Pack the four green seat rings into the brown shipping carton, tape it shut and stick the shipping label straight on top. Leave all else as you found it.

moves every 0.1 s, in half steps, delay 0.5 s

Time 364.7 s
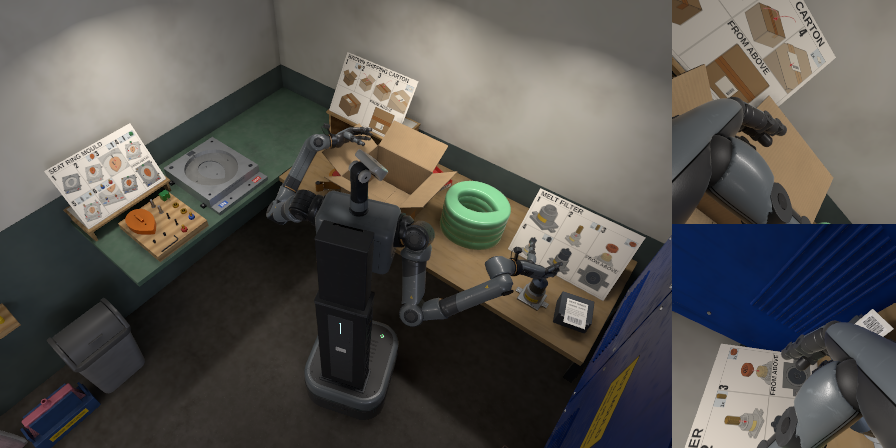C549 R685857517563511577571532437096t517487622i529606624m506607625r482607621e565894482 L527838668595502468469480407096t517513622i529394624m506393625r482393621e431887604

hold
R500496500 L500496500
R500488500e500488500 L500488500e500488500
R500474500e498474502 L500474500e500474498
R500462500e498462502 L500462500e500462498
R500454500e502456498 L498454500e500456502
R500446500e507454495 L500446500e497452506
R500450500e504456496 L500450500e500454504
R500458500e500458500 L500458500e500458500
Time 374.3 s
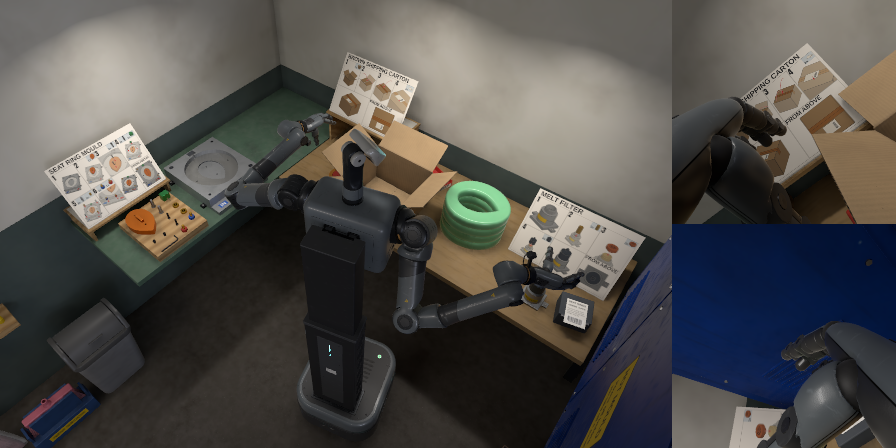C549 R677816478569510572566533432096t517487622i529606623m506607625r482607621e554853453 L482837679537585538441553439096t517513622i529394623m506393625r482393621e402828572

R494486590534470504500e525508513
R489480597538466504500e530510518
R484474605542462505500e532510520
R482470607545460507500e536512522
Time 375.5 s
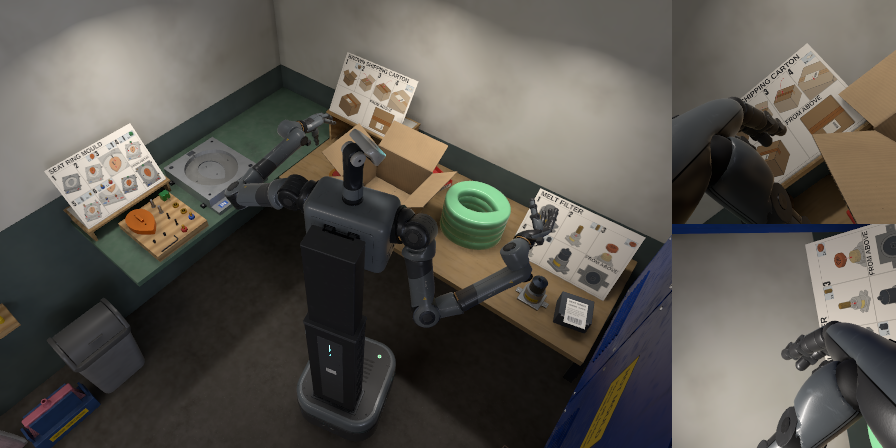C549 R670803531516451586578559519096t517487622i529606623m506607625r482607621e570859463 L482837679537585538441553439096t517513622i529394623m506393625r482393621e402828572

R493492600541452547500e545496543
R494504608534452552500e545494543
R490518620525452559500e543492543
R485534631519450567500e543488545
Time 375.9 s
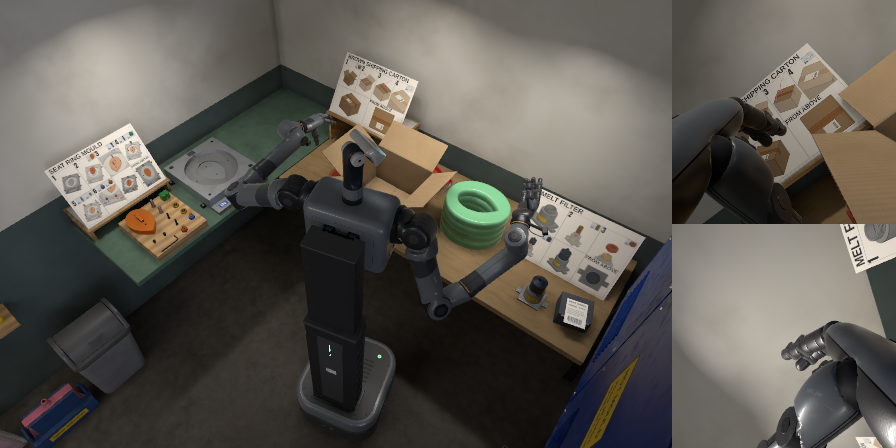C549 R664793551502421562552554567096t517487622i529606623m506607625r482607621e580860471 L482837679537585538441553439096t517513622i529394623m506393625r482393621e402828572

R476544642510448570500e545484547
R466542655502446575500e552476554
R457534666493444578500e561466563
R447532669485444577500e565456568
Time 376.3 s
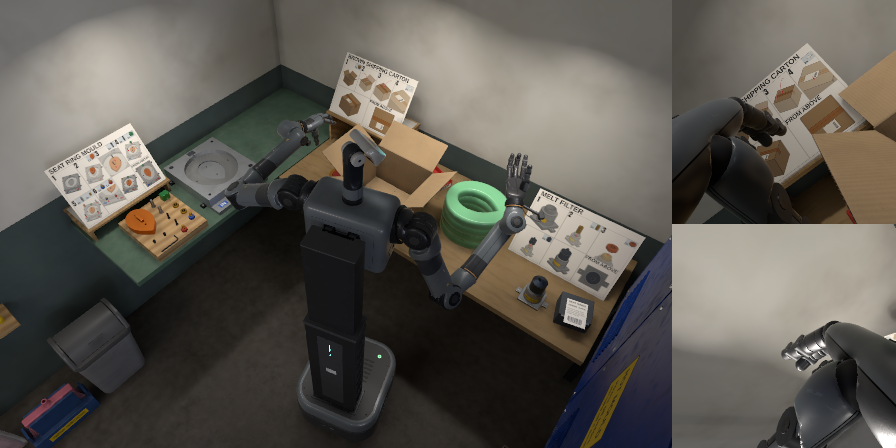C549 R663791572515408537505538592096t517487622i529606623m506607625r482607621e590860480 L482837679537585538441553439096t517513622i529394623m506393625r482393621e402828572

R435542662475448576500e565446566
R427554647466452571500
R423566628456456567500
R432576605451462563500
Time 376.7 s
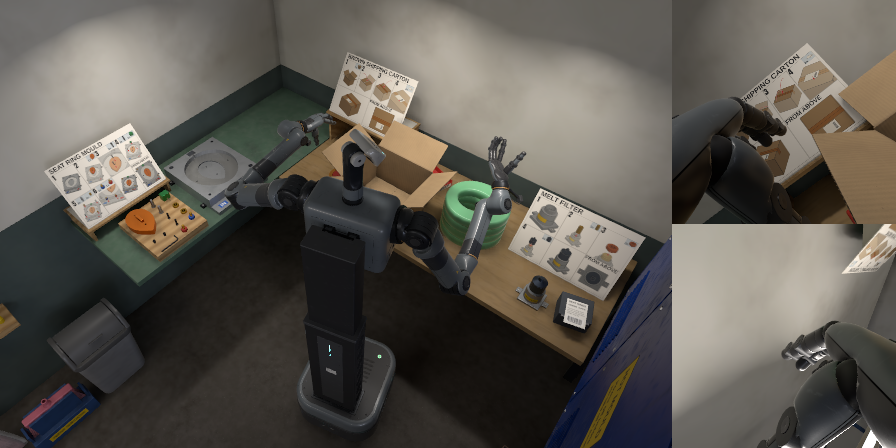C549 R659800604546420540455517587096t517487622i529606623m506607625r482607621e600856492 L482837679537585538441553439096t517513622i529394623m506393625r482393621e402828572

R441582580447470558500
R455586555445478556500e546420537
R468584533444486552500e539420533
R476580513444492548500e535418528
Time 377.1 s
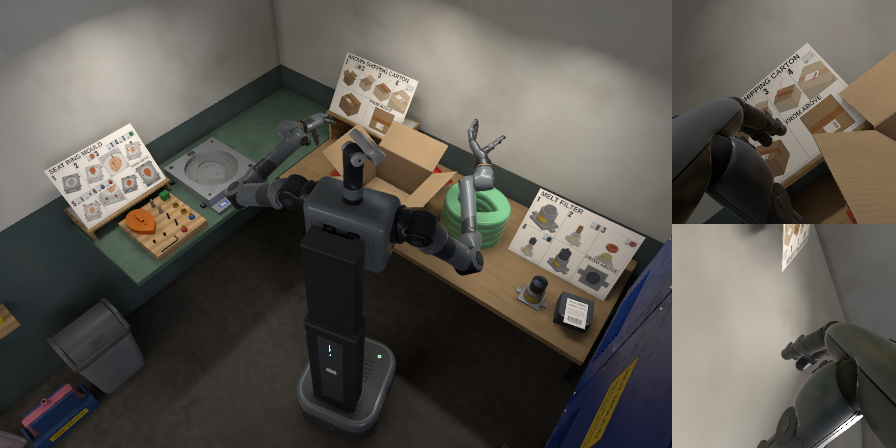C549 R649809636560453565425495566096t517487622i529606623m506607625r482607621e612846507 L482837679537585538441553439096t517513622i529394623m506393625r482393621e402828572

R496572498444500546500e530418523
R508564483447506544500e526420521
R517552472451510541500e521426514
R526542463456514537500e515436508
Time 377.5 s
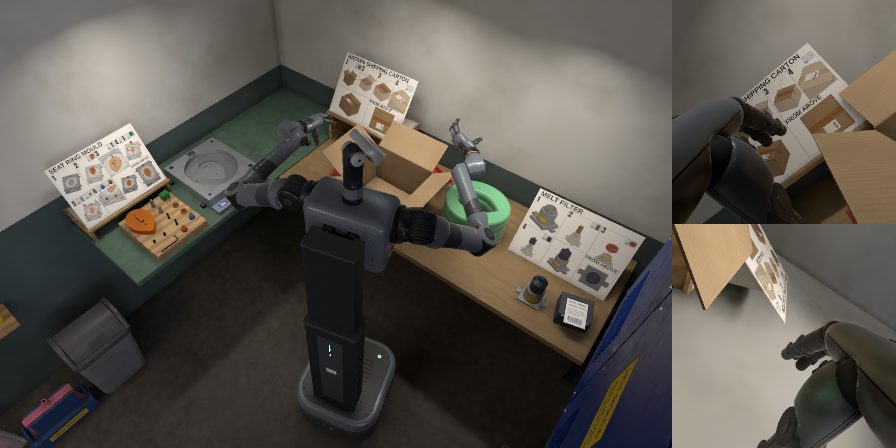C549 R635828658551507586417478551096t517487622i529606623m506607625r482607621e622832518 L482837679537585538441553439096t517513622i529394623m506393625r482393621e402828572

R529530457460516536500e512442501
R529520455462518534500e510446503
R527514455466520532500e508448499
R525508457470520531500e506450501
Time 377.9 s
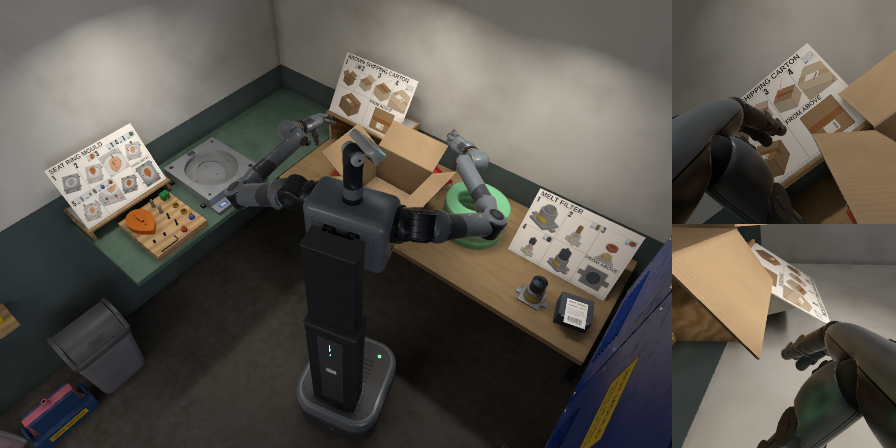C549 R632848659535560572426470561096t517487622i529606623m506607625r482607621e628815523 L482837679537585538441553439096t517513622i529394623m506393625r482393621e402828572

R523504458473518529500e503460494
R518498462477518526500e504464496
R516498466479516522500e505472494
R513494471484514518500e503478494 Le500502500
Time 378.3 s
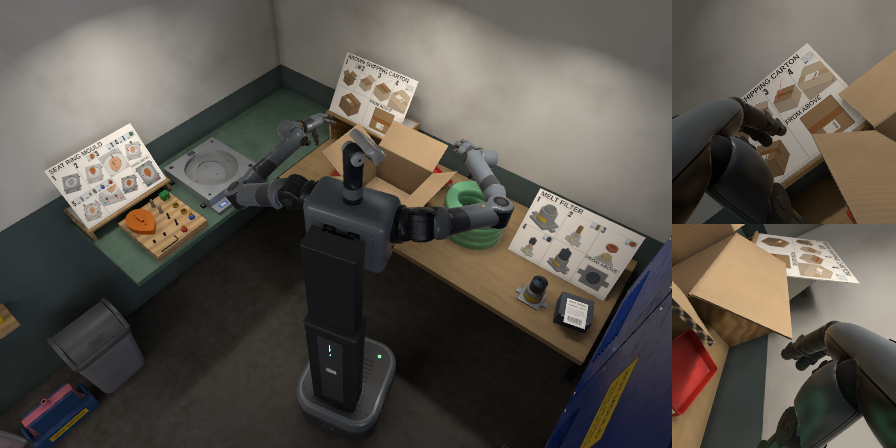C549 R637856649522586546442473577096t517487622i529606623m506607625r482607621e631802524 L482837679537585538441553439096t517513622i529394623m506393625r482393621e402828572

R513492477488512515500e501480494
R508498481491510511500e500484496
R506496487493506509500e500488500
hold
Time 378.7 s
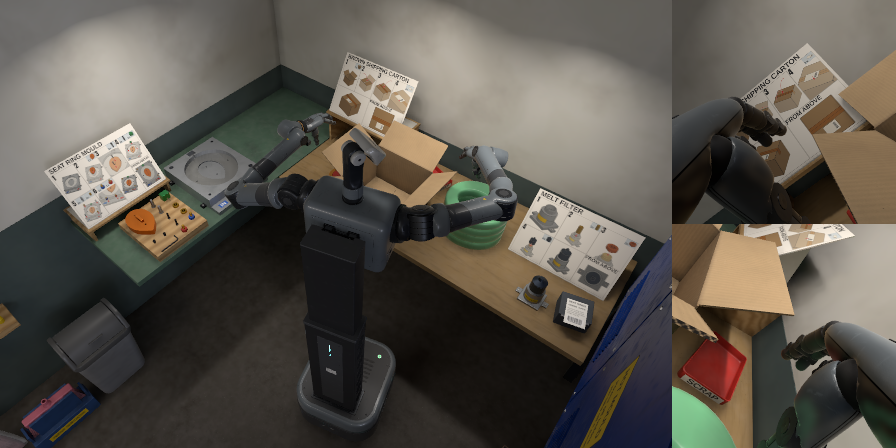C549 R642858640507596526460479589096t517487622i529606623m506607625r482607621e632793523 L482837679537585538441553439096t517513622i529394623m506393625r482393621e402828572

R502500498
hold
hold
R486536500t500501500i500499500m500499500r500499500
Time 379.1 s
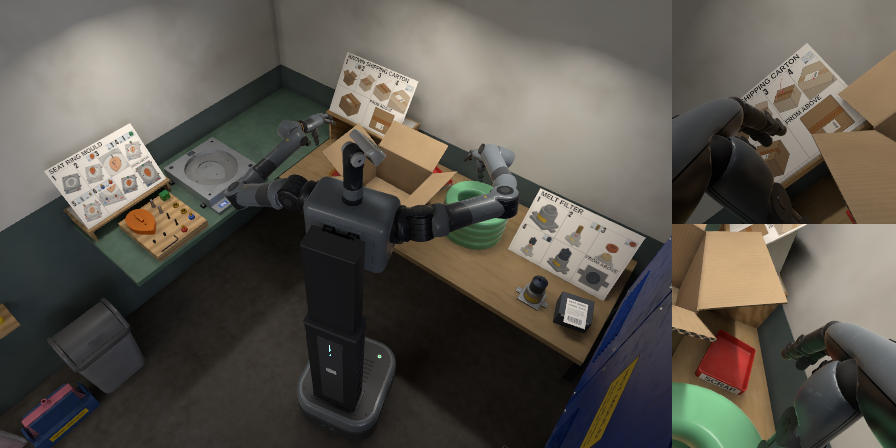C549 R644857634498599516471484594096t517487622i529606623m506607625r482607621e632789522 L482837679537585538441553439096t517513622i529394623m506393625r482393621e402828573

R476574499i500498501r500495500
R478588500t500508502i500496501m500498500
R486582500t500504501i500496501m500498500r500499500
R492568501500502500500t500504501m500499500r500498500
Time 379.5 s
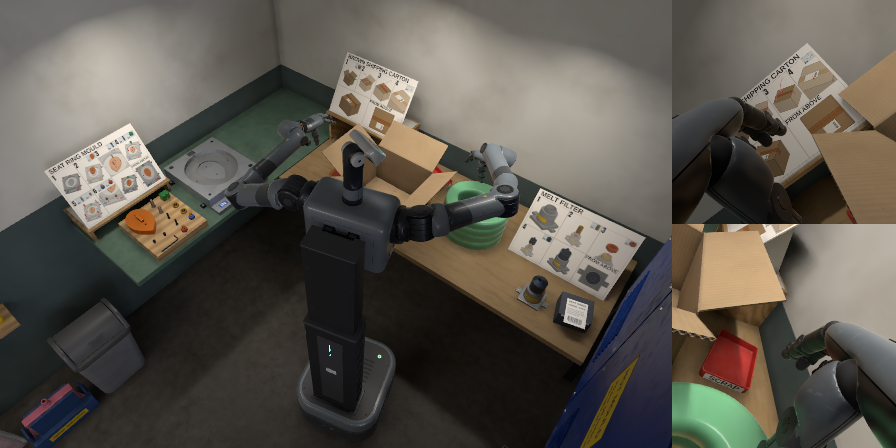C549 R644856633496599515472484595096t517487622i529606623m506607625r482607621e632788522 L482837679537585538441553439096t517513622i529394623m506393625r482393621e402828573

R496554500i500497500m500497500r500497500e493522511
R500544500t500503501i500499500m500499500e492520513
R500536500t500507502i500497501m500498501
R500522500t499500500i500501500m500496500
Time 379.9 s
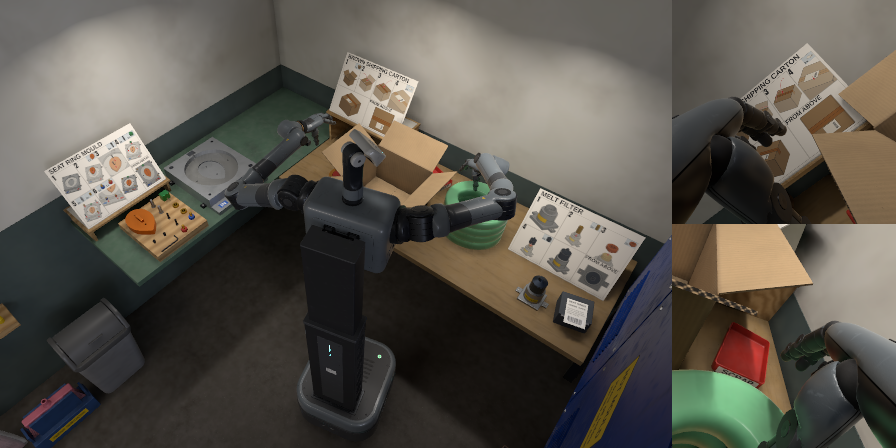C549 R640871633496599515472485595096t517491623i529603624m506606625r482602621e632794523 L482837679537585538441553439096t517513622i529394623m506393625r482393621e402828573

Rt500499500i500499500
Ri500501499
Rt500501500i500499500r500497500
Rt500508500i499494500m500494500r501492500
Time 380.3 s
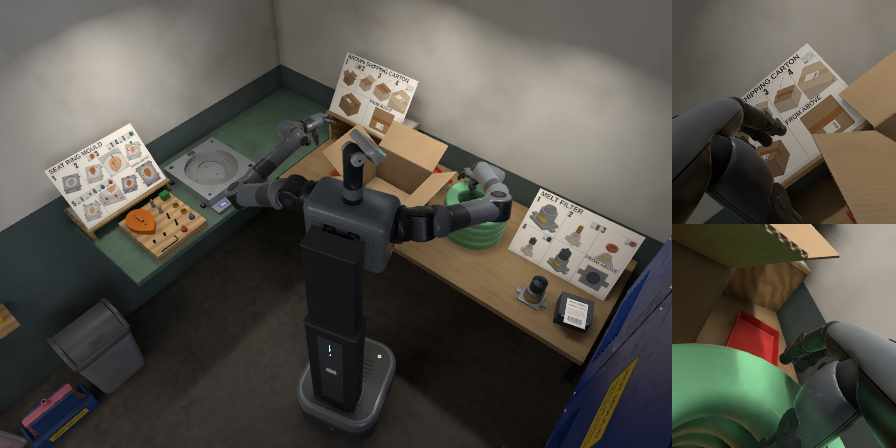C549 R640883633496599515473485595091t517494624i528600625m506604625r483600621e630800526 L482837679537585538441553439096t517513622i529394623m506393625r482393621e402828572

Rt500510499i499488500m500488500r501488500
Rt500509499i499489500m500488500r501488500
Rt500509499i499489500m500488500r501488500
Rt500511500i500502500m500488500r501489500
Rt500503500i500499500m500501500r500498500
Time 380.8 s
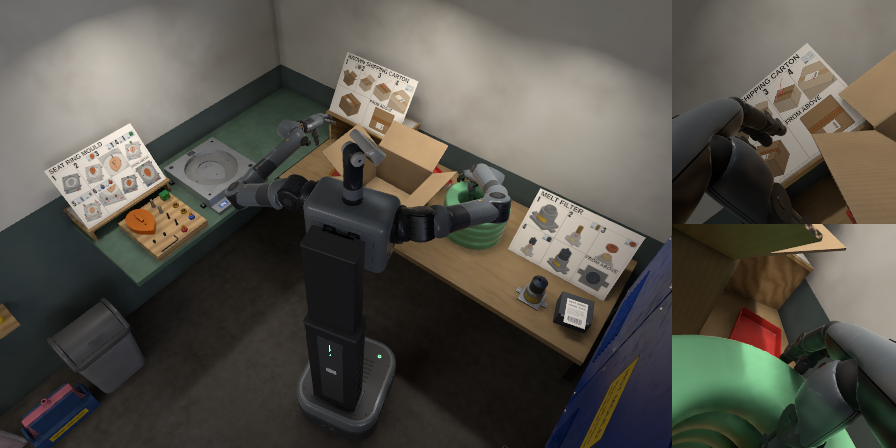C549 R640885633496599515473485595088t517495624i528599625m506600625r483599621e630802527 L482837679537585538441553439096t517513622i529394623m506393625r482393621e402828572

Rt500513500i500494500m500500499
Rt501525498i499486500m500496499
Rt502530496i499484499m500491499r500498500
Rt502527496i499484499r500496500
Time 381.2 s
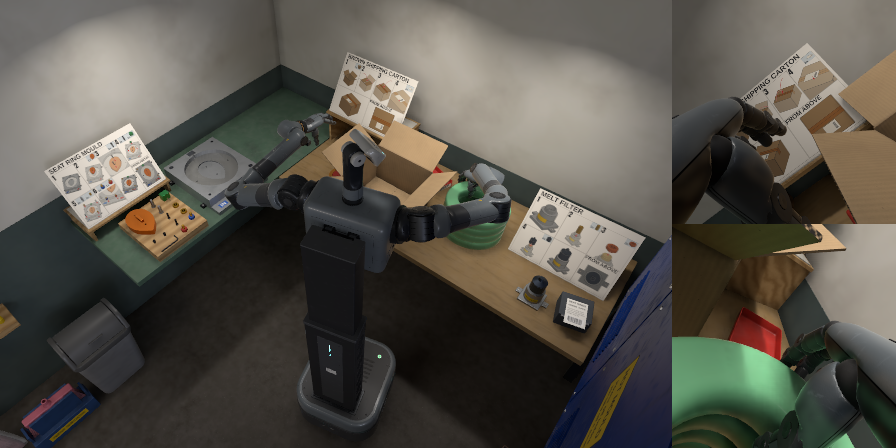C549 R640884633496599515473485595065t517506623i527587625m506587625r484585621e630802527 L482837679537585538441553439096t517513622i529394623m506393625r482393621e402828572

Rt502529495i499481498m500487499
Rr500495499
Rm500488498
hold
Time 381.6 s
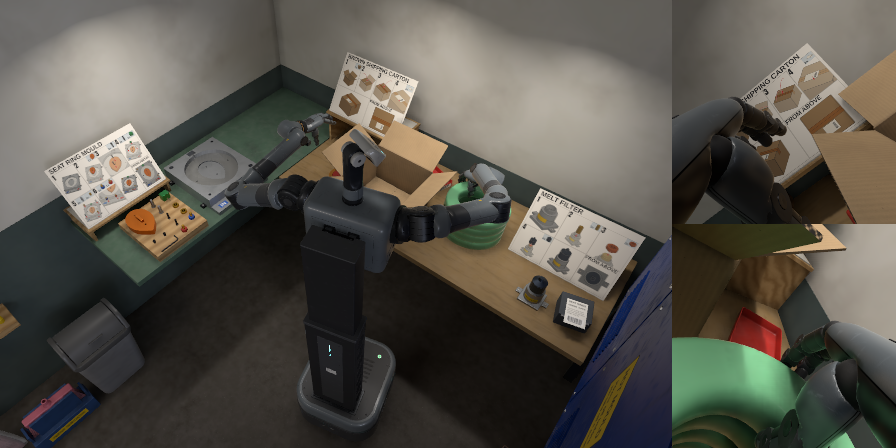C549 R640885633496599515473485595060t517511624i527586625m506587624r484583621e630802527 L482837679537585538441553439096t517513622i529394623m506393625r482393621e402828572

R500496498
R500478498
R502456498
R513442489
R525434479
R531430471e512462465
R536428470e510462469
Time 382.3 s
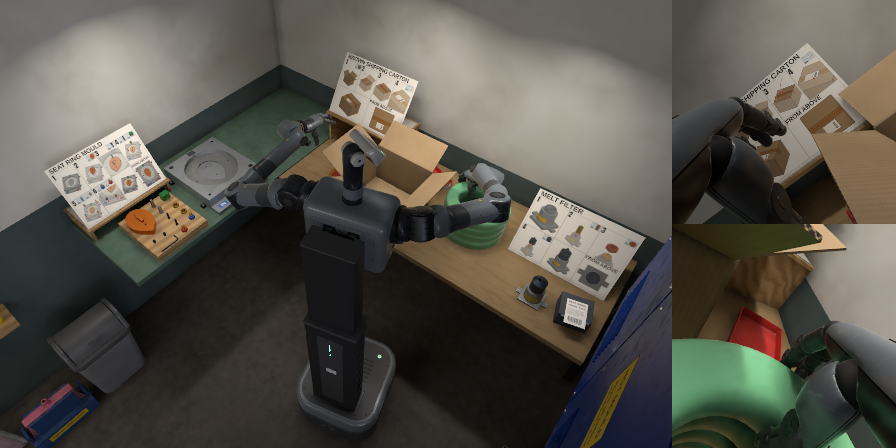C549 R640884633496599514473485595058t517510624i527585625m506585625r484581621e630801527 L482837679537585538441553439096t517513622i529394623m506393625r482393621e402828572

R526416481t503531494m500490499r500497500e507462475
R511406491e502456478
R502396498
R496396500
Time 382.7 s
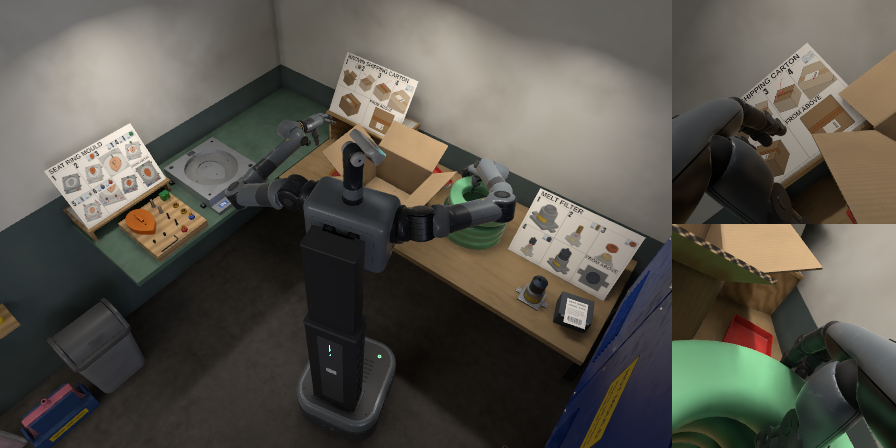C549 R642873631496599515473484595058t517510624i527585625m506585624r484581621e632796522 L482838679537585538441553439096t517513622i529394623m506393625r482393621e402828572

R490402503
R479418508
R451448521
R426478532498502500500e494482515
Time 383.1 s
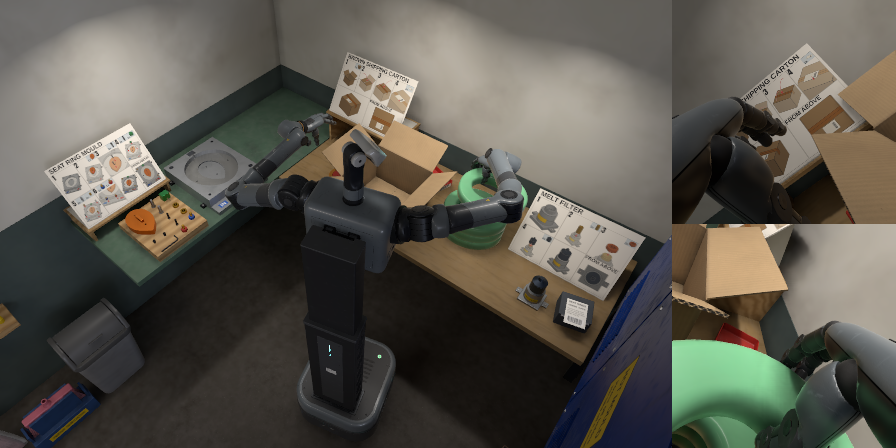C549 R648855627496599516473484595058t517510624i527585625m506585624r484581621e633787515 L482837679537585538441553439096t517513622i529394623m506393625r482393621e402828573

R409496538e492480521
R403500541500502498500
R403502539
R403502539500502500500
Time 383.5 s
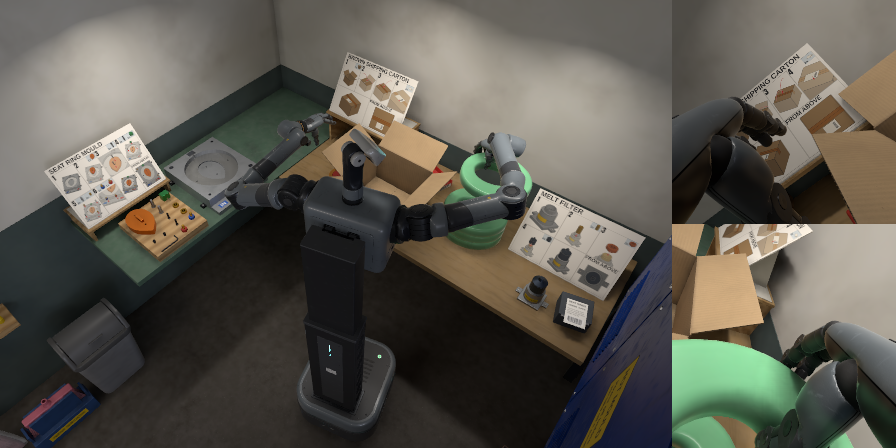C549 R646835627495599515473484595058t517510624i527585625m506585624r484581621e633780513 L482837679537585538441553439096t517513622i529394623m506393625r482393621e402828572

R405502538
R403502539500502500500e482494548
R403502539500504500500e478490552
R403502541
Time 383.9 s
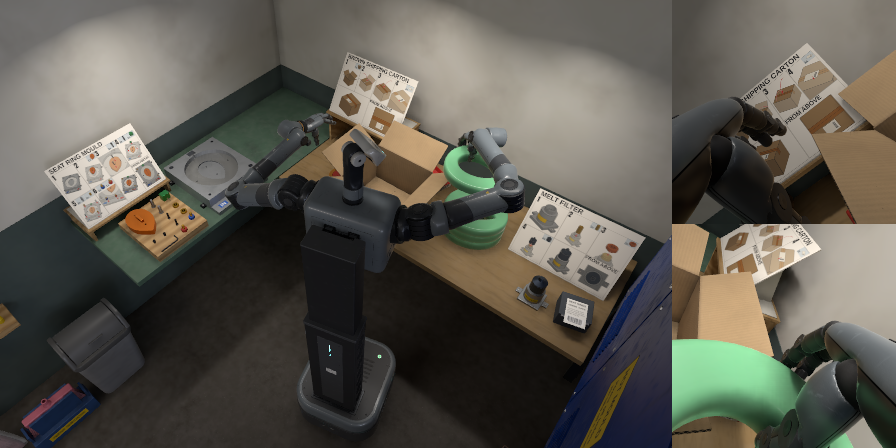C549 R630832634496599515474484595058t517510624i527585625m506585624r484581621e632776517 L482838679537585538441553439096t517513622i529394623m506393625r482393621e402828572

R403502539500502500500
R403502537
R403502539500504500500
R405502540e457502564
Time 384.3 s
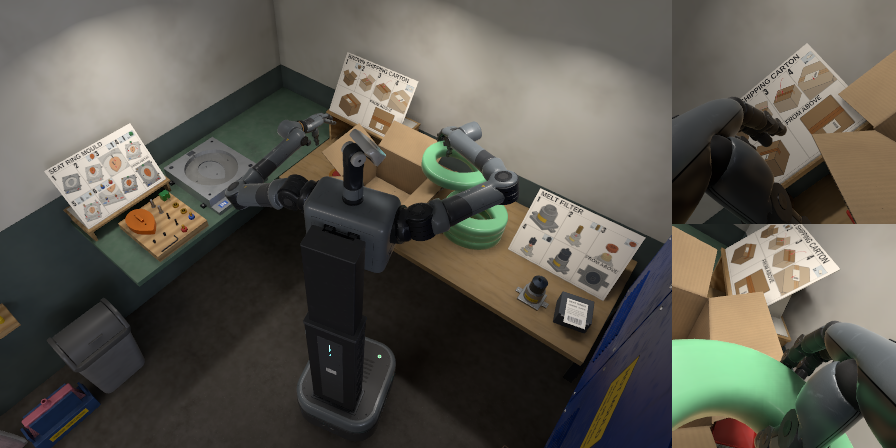C549 R610833643496599515475484596058t517510624i527585625m506585624r484581621e629776526 L482837679537585538441553439096t517513622i529394623m506393625r482393621e402828572

R405502540500502500500
R403502539500502500500
R403502539
R405502538500502500500
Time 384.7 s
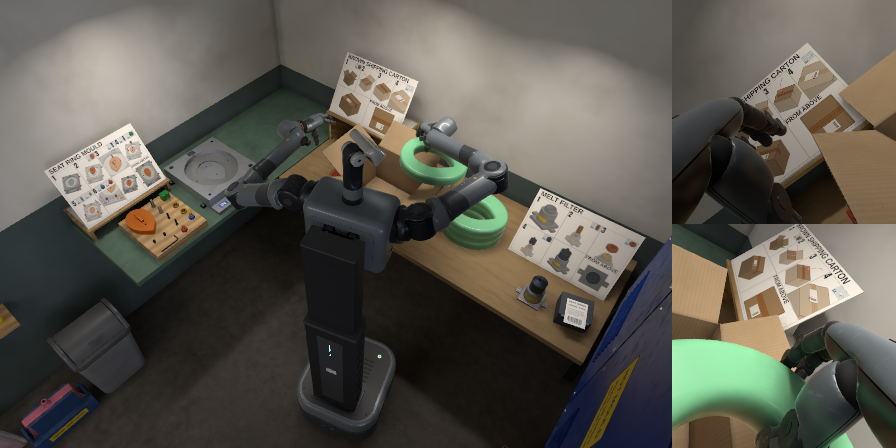C549 R586834653496599515477484596058t517510624i527585625m506585624r484581621e623776539 L482837679537585538441553439096t517513622i529394623m506393625r482393621e402828572

R420514533e442514548
R437530525500502500500e449516539
R464552514e467530526
R485568504e487538511
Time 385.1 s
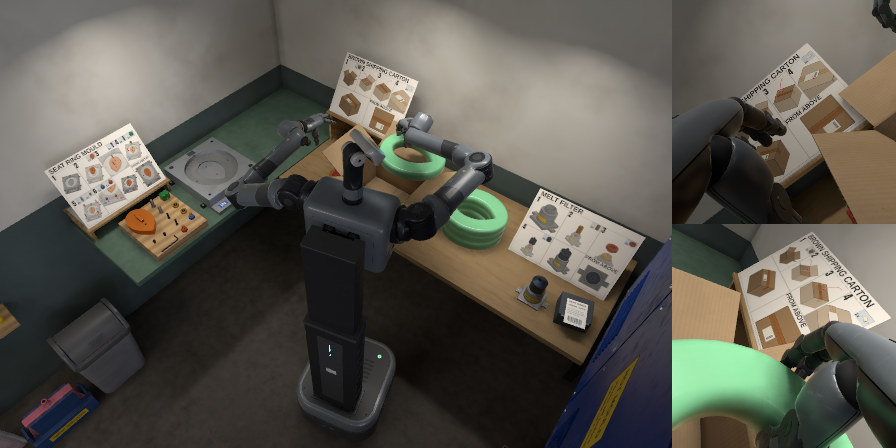C549 R565835663497599515480484597058t517510624i527585625m506585624r484581621e613778552 L482837679537585538441553439096t517513622i529394623m506393625r482393621e402828573

R500548500
R504516498
hold
hold
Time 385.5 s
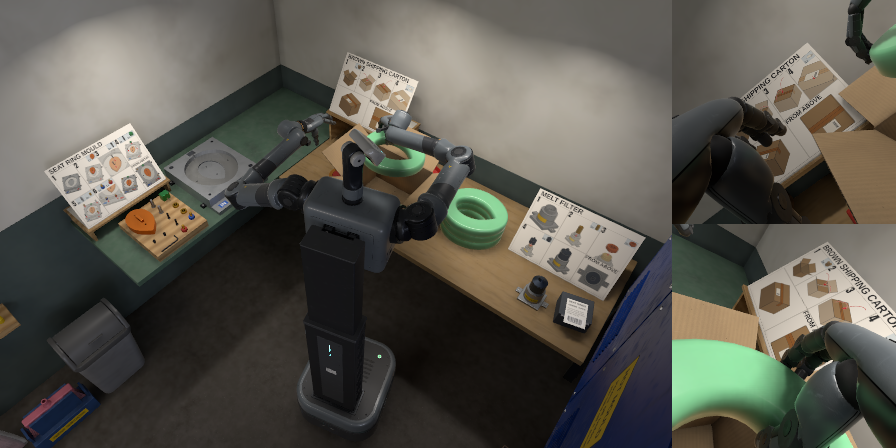C549 R547838670497599515481484597058t517510624i527585625m506585624r484581621e601782563 L482838679537585538441553439096t517513622i529394623m506393625r482393621e402828572

hold
hold
R504524500498504500500
R506548503498506500500
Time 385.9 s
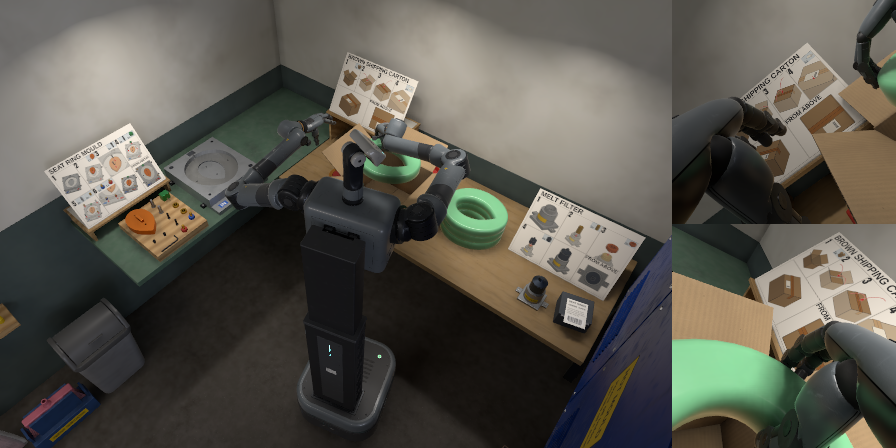C549 R545848671497599516481484597058t517510624i527585625m506585624r484581621e599787564 L482838679537585538441553439096t517513622i529394623m506393625r482393621e402828573

R504560500498506500500
R504558500
R500558500e490532503
R500556500e488532503
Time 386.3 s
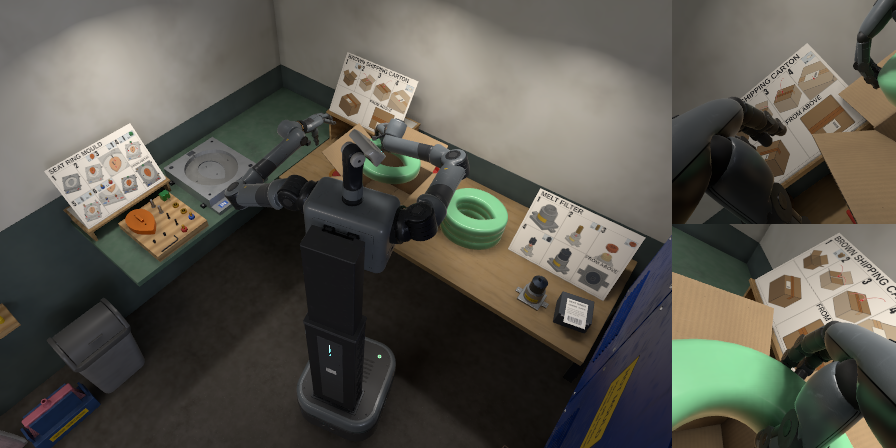C549 R545848671497599516481484597058t517510624i527585625m506585624r484581621e599787564 L482837679537585538441553439096t517513622i529394623m506393625r482393621e402828573

R498558498e488536501
R500562498e488540499
R500570498e484544500
R500578500e476550501
